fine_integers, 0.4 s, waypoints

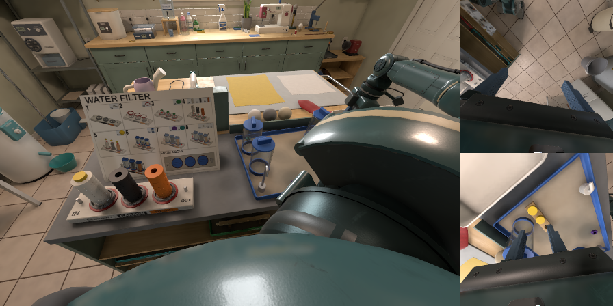R 159 -731 1020, 14 9 -99, -55 83 0, 42. L 330 419 1206, 0 0 -100, 0 100 0, 110. Base. Head -45 46. Camera 86 -57 1405, 49 -49 -72, -71 -71 0
15901,-73123,101960,-8566,28538,657,4223,32997,41904,120628,-25,31409,-17,11000,0,0,0,-7838,7979

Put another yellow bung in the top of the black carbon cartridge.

15669,-74334,94255,-8950,28515,590,4563,33012,41890,120625,-25,31409,-5,11000,0,-1,0,-7823,7979
